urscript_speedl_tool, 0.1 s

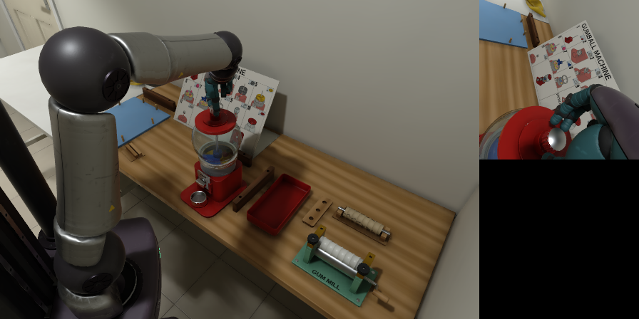R -68 498 768, 1 100 -1, -20 1 98, 34, tips 15 22 124, 24 72 126, 6 71 125, -10 40 66, -22 39 59. Base. Camera 823, 0 67 74, 100 0 0

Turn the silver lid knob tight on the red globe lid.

speedl(in_tool([-0.005, -0.003, 0.005, -0.01, 0.00, -1.89]), a=5)
rq_move(164)
set_thumb([0.000, 0.000, 0.000])
set_index([0.000, 0.000, 0.000])
set_middle([0.000, 0.000, 0.000])
set_ring([0.000, 0.000, 0.000])
set_little([0.000, 0.000, 0.000])
set_base([0.000, 0.000, 0.00])
